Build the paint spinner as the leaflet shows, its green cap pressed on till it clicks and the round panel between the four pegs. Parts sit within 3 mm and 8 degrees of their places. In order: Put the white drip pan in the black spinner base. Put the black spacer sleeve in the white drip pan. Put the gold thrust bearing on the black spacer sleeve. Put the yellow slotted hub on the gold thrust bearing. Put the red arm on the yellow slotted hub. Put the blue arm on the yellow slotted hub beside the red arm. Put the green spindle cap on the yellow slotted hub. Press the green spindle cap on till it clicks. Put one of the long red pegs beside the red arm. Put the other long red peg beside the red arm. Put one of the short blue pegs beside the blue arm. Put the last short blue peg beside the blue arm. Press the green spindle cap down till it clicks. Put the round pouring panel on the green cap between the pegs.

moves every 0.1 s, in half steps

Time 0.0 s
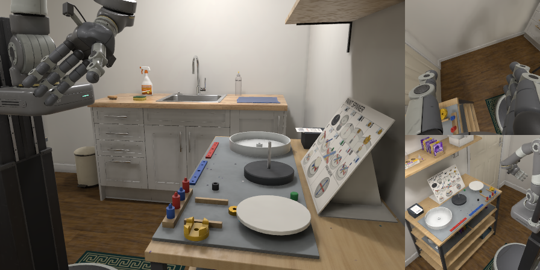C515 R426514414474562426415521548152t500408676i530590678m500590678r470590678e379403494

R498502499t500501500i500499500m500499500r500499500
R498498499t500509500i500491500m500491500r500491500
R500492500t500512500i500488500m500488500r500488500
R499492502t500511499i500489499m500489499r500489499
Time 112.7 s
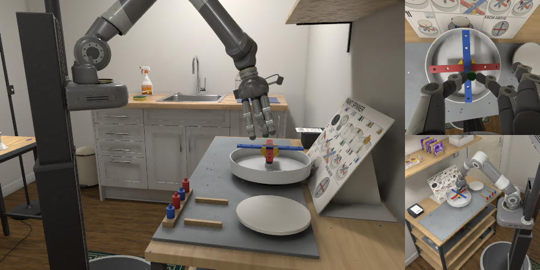C515 R550561495527594479472487405016t500477675i530595677m500517678r470595676e467429546

R495514509t500508498m500488496
R496506503t500505499m500493498
Rt500503499i500503498m500494498r500503499
Ri500505497r500505498
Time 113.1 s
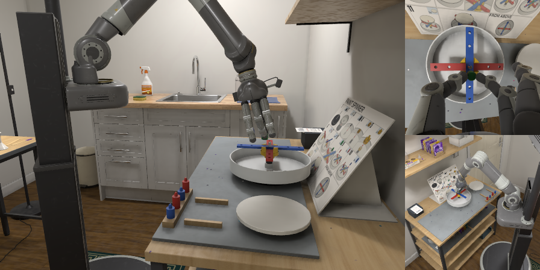C515 R550563496527594480475487404017t500477676i530595676m500517678r470595676e467429545

R499500502i500506497r500506498
R510502499497500501500t500504499i500505498r500504498
R518502496
R517506498497500501500
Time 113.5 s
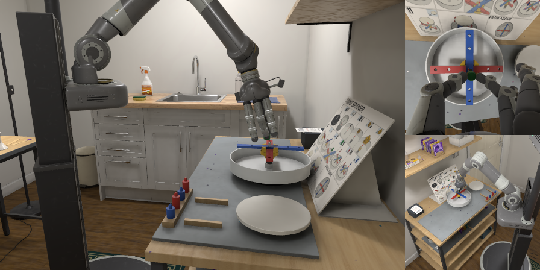C515 R552563496526594479475486404017t500477676i530602673m500517678r470601673e469431546

R513508498i500501499r500502499
R504506500
hold
R495506502
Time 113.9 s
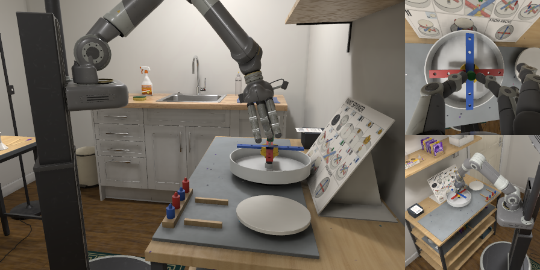C515 R555565495526594478475485404017t500477676i530602672m500517678r470602673e470432547

R496512503
R497514501
R497512501
hold
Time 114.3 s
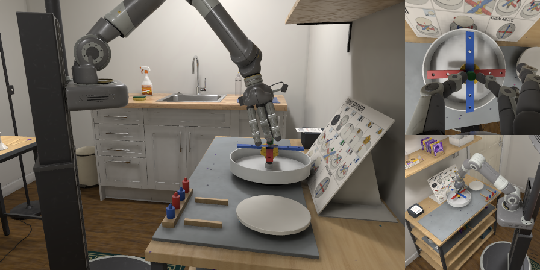C515 R554567495526594478475485404017t500477676i530602672m500517678r470602673e472434546

R496502503
hold
hold
R497504501t500505498i500501500m500492497r500501499
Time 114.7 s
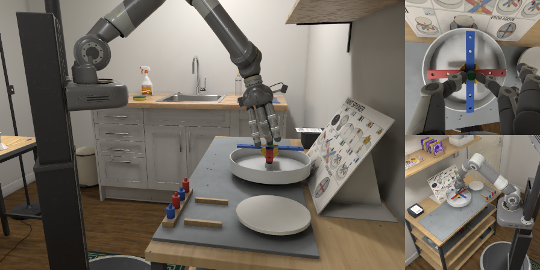C515 R554568495526594478475485404017t500477676i530603672m500517678r470602673e472434546

R497508501
Rt500502499i500499500m500497499r500501500
R496502503t500499500i500499500m500501500r500500501
Rt500497500m500502500r500499501
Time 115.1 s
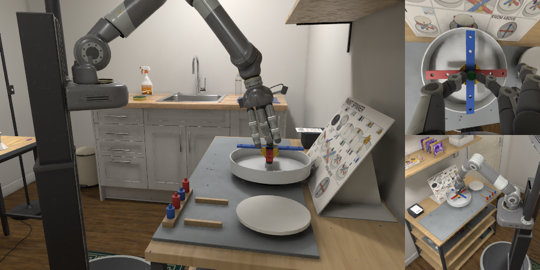C515 R554569495526594478475485404018t500476676i530602672m500518678r470604672e472434546

Rt500496500m500503500
Rt500495500m500504500
Rt500498500i500505497m500506500r500505497
Ri500512493r500513491
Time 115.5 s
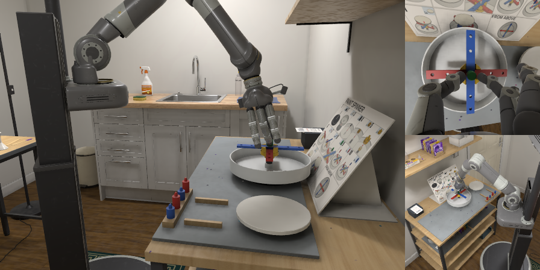C515 R554569495526594478475485404027t500472676i530603672m500522678r470603672e472434546

R497500501t500501500i500514491r500516490
R497498501502500501500i500513491r500515489
R498496499505500503500i500511492r500510492
R498490499512498507500i500508494r500506495
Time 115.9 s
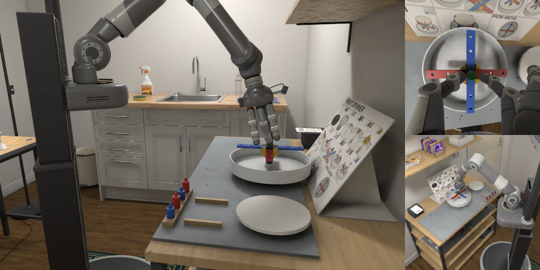C515 R554568495525595480475487404029t500473676i530620661m500525678r470621660e472434545

R499486497517496507500
R500484496518496508500r500502498
R499484497520496509500i500501499
R500488500514498508500
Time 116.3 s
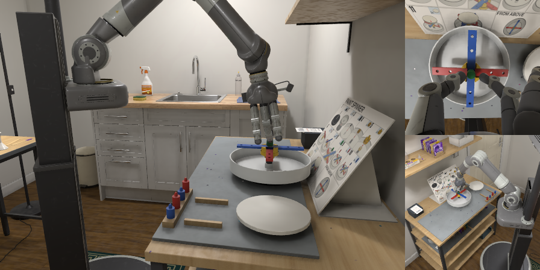C515 R555565494519598494478498402029t500473676i530624657m500525678r470624657e473433535

R500494500509500505500
R498498503
hold
R496500500
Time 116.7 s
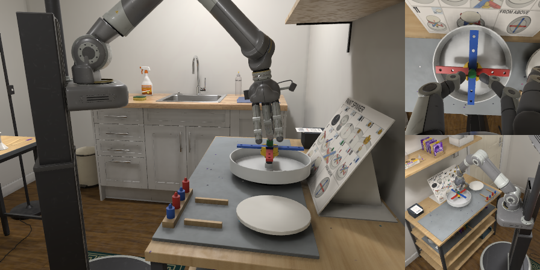C515 R555564495517598498478502402029t500473676i530624658m500525678r470624657e473433532

Rt500504500m500495500
Rm500494500
Rt500505500m500494500
Rt500505500m500494499
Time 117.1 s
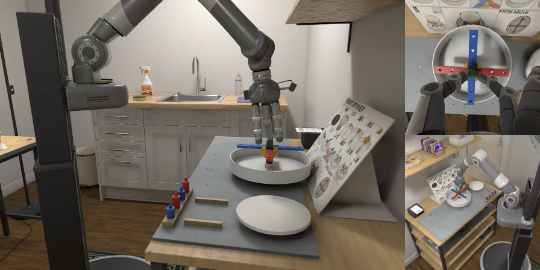C515 R555564494517598498478502402020t500476676i530624658m500520678r470624657e473433532

Rt500504500m500494499
Rt500504500m500495500
Rt500504500m500496500
Rt500504500m500496500
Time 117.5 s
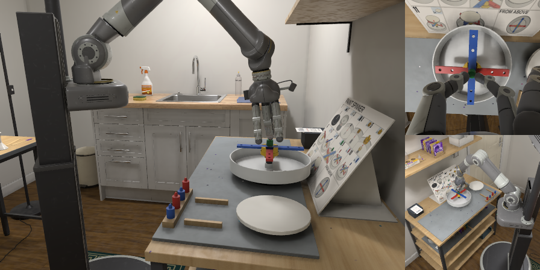C515 R555564494517598498478502402010t500481676i530624658m500514678r470624657e473433532

Rt500504500m500495500
Rt500504500m500495500
Rt500504500m500495500
Rt500504500
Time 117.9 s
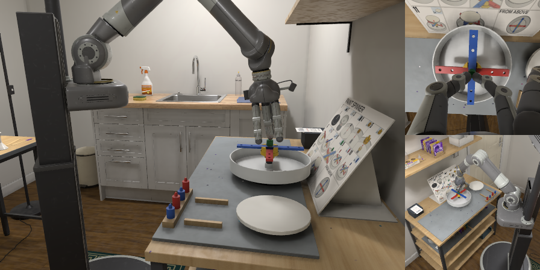C515 R555564494517598498478502402001t500485676i530624658m500510678r470624657e473433532

Rt500504500
R496506503t500505500
R496512503t500503499i500501499m500494498r500499501
R497514501t500505498i500495504m500490496r500493506
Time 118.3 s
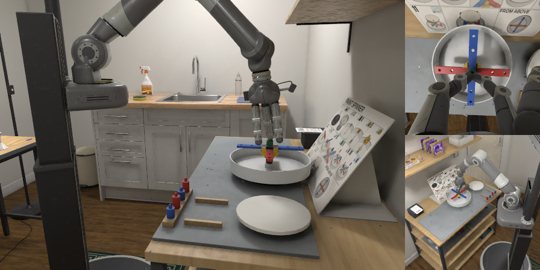C515 R555565494517598498478501402000t500488676i530623658m500508678r470624657e473433532

R496518503t500502498i500493506m500494498
R496522503i500495504r500492506
R497528505m500497500r500492506
R498530508t500503499m500497500r500493505
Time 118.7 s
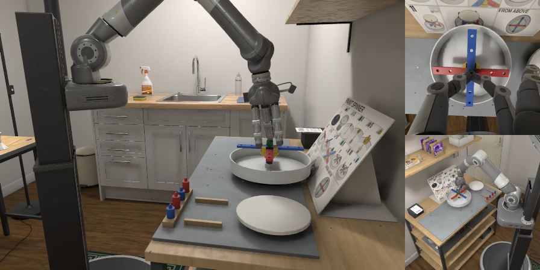C515 R555566494518598497478501402000t500487676i530614666m500505676r470615664e474434532

R498534508t500512495m500484493r500496503
Rt500522489i500502498m500471484r500495503
Rt500527486i500499500m500464478r500492505
Rt500527486i500498501m500464478r500492505
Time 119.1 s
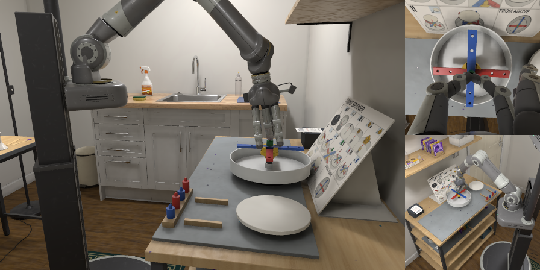C515 R555566494518598497478501402000t500487675i530611668m500504674r470608669e474434532

Ri500499501r500492505
Ri500501499r500492504
Rr500493503
R496530507m500465480
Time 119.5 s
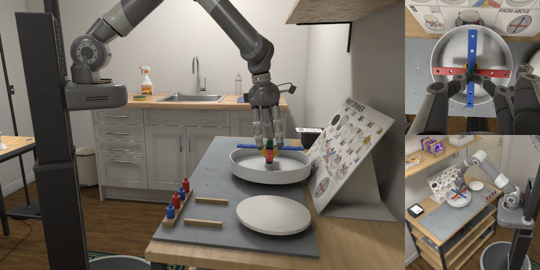C515 R555566494518598498478502402000t500487675i530605672m500504674r470598674e474434532

R496520507t500517491i500509494m500477488r500505497
R493504505t500499498i500518487m500502499r500515491
R482484499500502500500t500486501i500515489m500520503r500524485
R467468489498506499500t500484501i500508494m500522503r500518488
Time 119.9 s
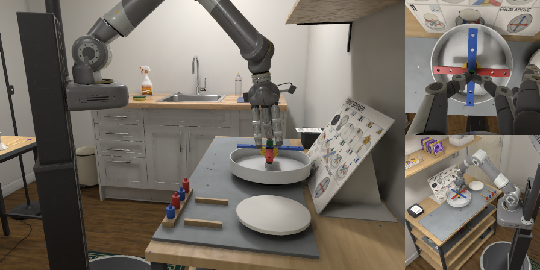C515 R555566494517598498478502402000t500486674i530615665m500506675r470607670e473433532

R441476474498514499500i500505496r500511492
R420506463499518497500i500505495r500507495
R413524454497520496500i500505495
R412526453497522498500t500499500i500505496
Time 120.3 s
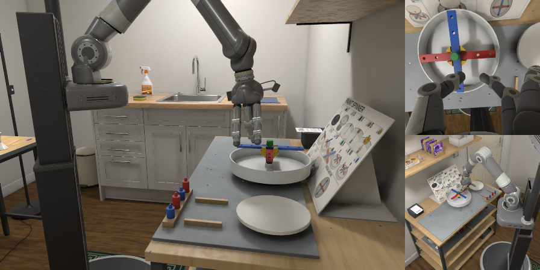C515 R539565486519598494465501406031t500471676i530620661m500526678r470624657e466426530

R411524458498522499500
R411522458498522499500
R411522458498522499500i500501499
R412524456497522496500
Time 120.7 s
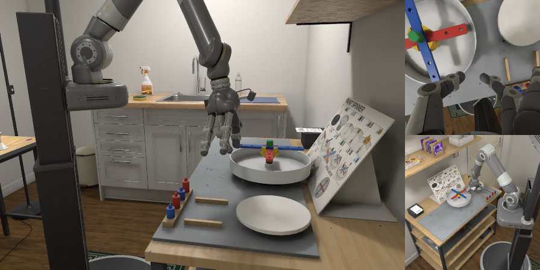C515 R522569477519598490452500412032t500471676i530625657m500527678r470625657e461422524

R412526456497520496500
R412524456498520499500
R411524458498522499500
R416524458497522498500
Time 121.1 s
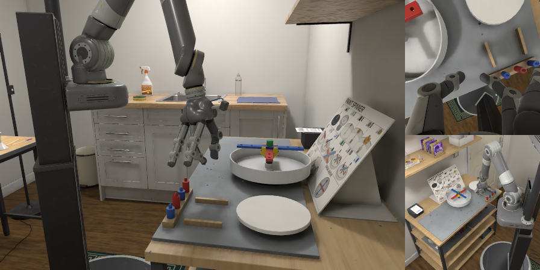C515 R503574467519597486438500421032t500471676i530624657m500527678r470625657e455419511

R426522464498518499500
R439522471499514497500
R451522477499512497500
R465526485
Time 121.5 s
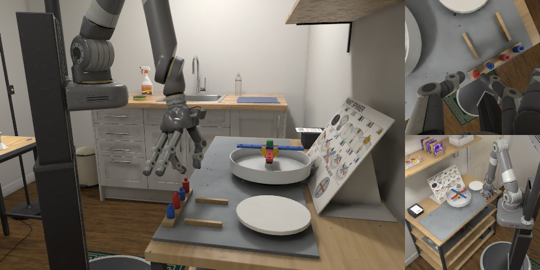C515 R489578459518597482429500430032t500471676i530624657m500527678r470625657e447419495

R482526495500504500500
R493516501
hold
hold
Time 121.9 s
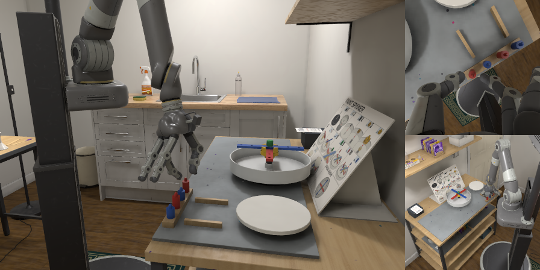C515 R486582458518597481427500432032t500471676i530624657m500527678r470625657e446421490

hold
hold
hold
R497506501
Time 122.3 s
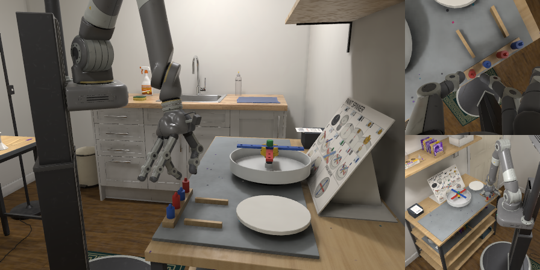C515 R486582458518597481427500432032t500471676i530624657m500527678r470625657e446421490

hold
R495504502
hold
hold
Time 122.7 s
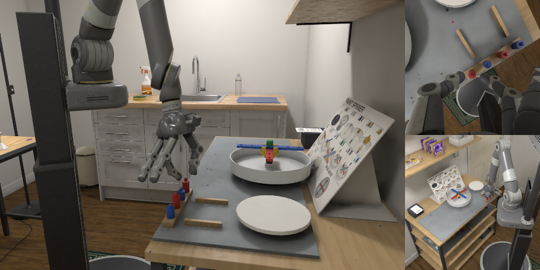C515 R486583458518597481427500432032t500471676i530624657m500527678r470625657e446421489

R495514502
R495526502
R495536502
R495542502
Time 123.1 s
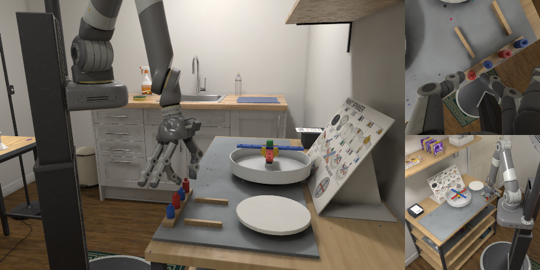C515 R485587458518597481427500432032t500471676i530624657m500527678r470625657e446425483

R495534502
R496522503
hold
hold
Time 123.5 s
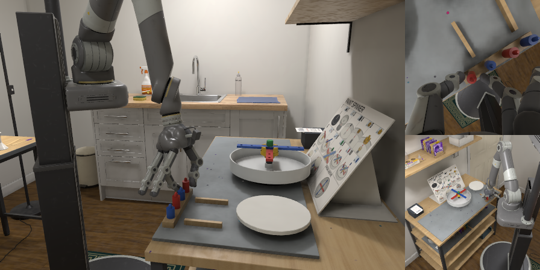C515 R485592458518597481427500432032t500471676i530624657m500527678r470625657e447429477

hold
Rt500504500m500496500
Rt500505500
R496502503m500496500
Rt500505500m500495500
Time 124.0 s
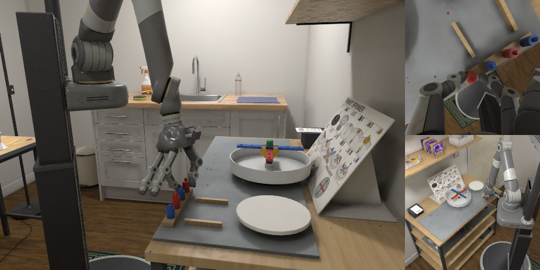C515 R485592458518597481427500432025t500475676i530624657m500523678r470625657e447429477

Rt500505500
Rm500496500
Rt500501500m500495500
Rt500503499m500494498r500499501
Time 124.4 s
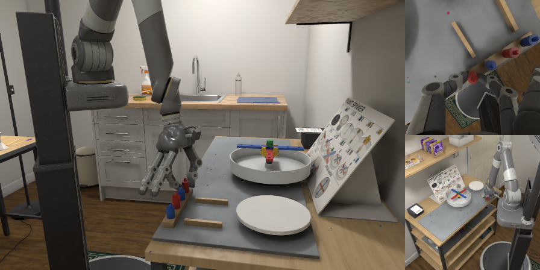C515 R485592458518597481427500432018t500478676i530624657m500520678r470625657e447429477

Rt500512495i500495504m500482492r500495505
Rt500520491i500493506m500471485r500493506
Rt500522490i500493506m500469484r500492507
Rt500522491i500492506r500491507
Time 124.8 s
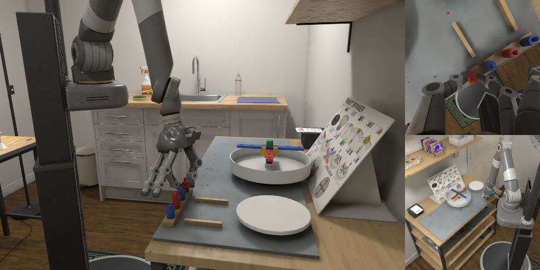C515 R485592458518597481427500432014t500480675i530619662m500517677r470617664e447429477

Ri500492506m500469485r500493505
Ri500492506r500494504
Ri500492505r500495503
Ri500492505r500495503
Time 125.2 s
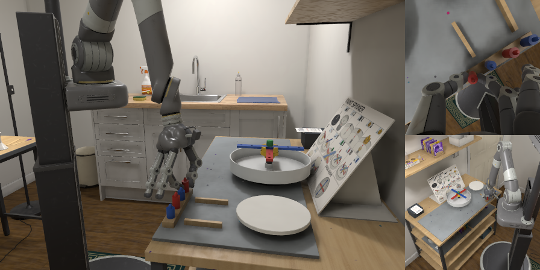C515 R485592458518597481427500432014t500480675i530609669m500518677r470609669e447429477

Ri500494504r500494503
Ri500494504r500494503
R495500502i500496502r500494503
Ri500499500r500494503
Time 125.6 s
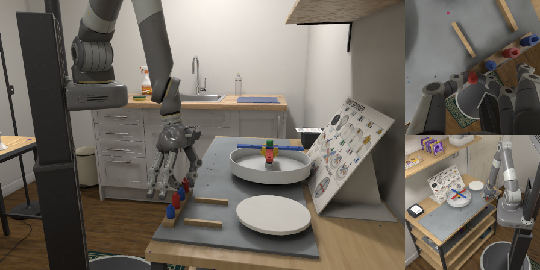C515 R485592458518597481427500432014t500480675i530601674m500518677r470602673e447429477

hold
Ri500498501r500495502
hold
R495494502
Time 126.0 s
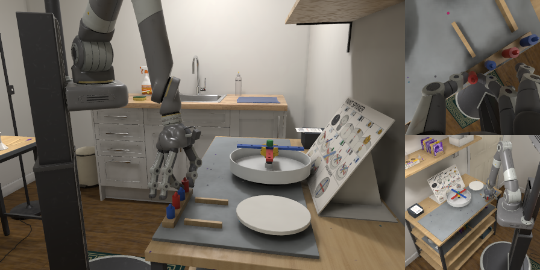C515 R485592458518597481427500432014t500480675i530600675m500518677r470595676e447429477

R495478502
R495462502
R495452504
R497448505
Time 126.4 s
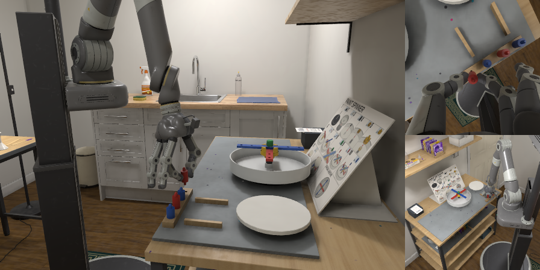C515 R485583458518597481427500432014t500481675i530599675m500518677r470595676e445423486

R502450505
R507458508
R511464513499502502500
R510466515499504502500
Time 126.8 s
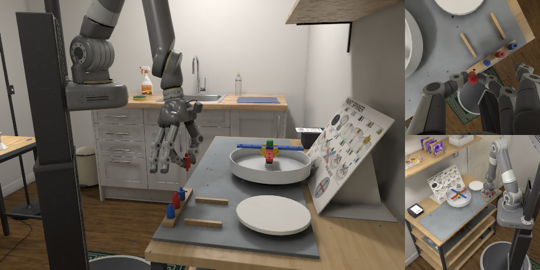C515 R487573460517597481426500433014t500481675i530599675m500518677r470595676e447416504

R514466519500504500500e519494565
R523474529500506500500e518500558
R532478536500508500500e525506566
R542480544497508501500e526508569
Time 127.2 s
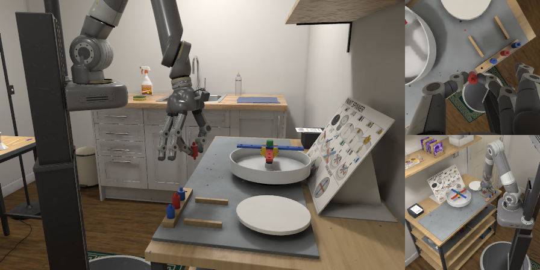C515 R494566466517597480422501437014t500481675i530599675m500518677r470595676e449414519

R555484558497510501500e530514569
R566492571500514500500e537522573
R575496576500516500500e540530580
R576496577500516500500
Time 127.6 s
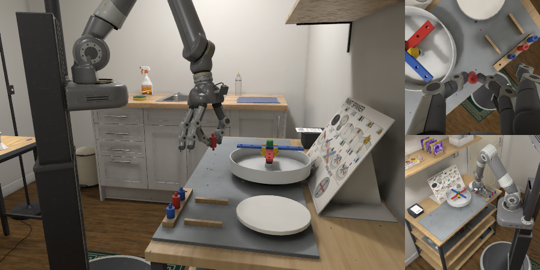C515 R509564481514597478416500446014t500481675i530599675m500518677r470595676e454417536

R575496578500516500500
R575496578500514500500
R575496578501514498500
R575496578501516498500
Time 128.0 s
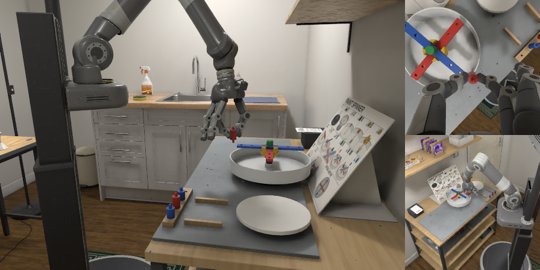C515 R527563498511597477410500456014t500481675i530599675m500518677r470595676e460426555

R576496577498516499500
R578496578498516499500
R575496578501516498500
R574496577501514498500
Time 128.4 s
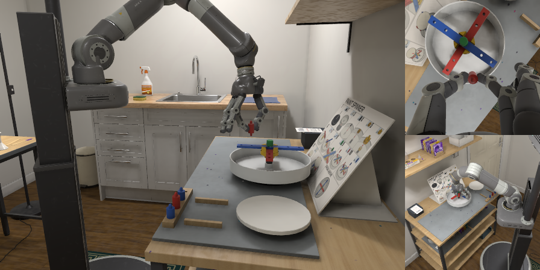C515 R542562513508597475406500467014t500481675i530599675m500518677r470595676e464437570

R574496573501514498500
R570498571501514498500
R551508553500510500500
R524520527500504500500
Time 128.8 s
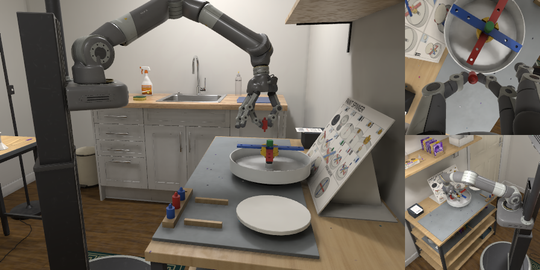C515 R558563528505597474403499477014t500481675i530599675m500518677r470595676e469450577

R505518507501502498500
R497508501
hold
hold
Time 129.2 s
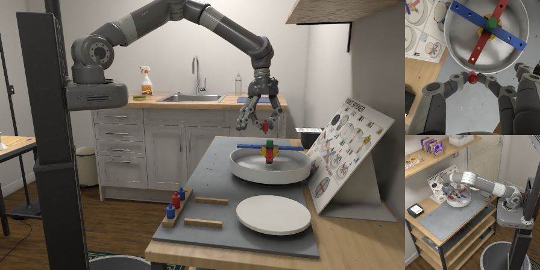C515 R558565528505597475402500478014t500481675i530599675m500518677r470595676e471452578

hold
hold
R498498499
R498498499
